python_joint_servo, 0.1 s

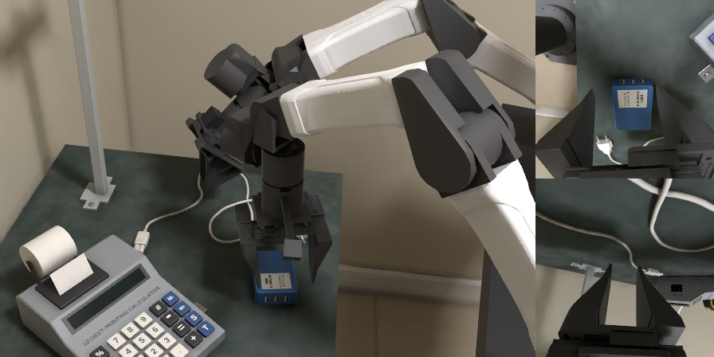R joints 23 62 57 20 82 -12, 632 -42 52, 55 38 -74, -61 79 -4, 30. L joints 26 47 73 64 90 -38, 438 149 70, -5 3 -100, 90 44 -3, 75. Camera 289 794 746, 22 -77 -60, -95 -31 5
right.servo_j([0.402, 1.075, 0.986, 0.352, 1.433, -0.218])
right.gripper.move(0.030)
left.servo_j([0.450, 0.817, 1.273, 1.111, 1.575, -0.671])
left.gripper.move(0.075)

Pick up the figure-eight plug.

right.servo_j([0.402, 1.081, 0.969, 0.350, 1.429, -0.225])
left.servo_j([0.450, 0.817, 1.270, 1.110, 1.575, -0.682])
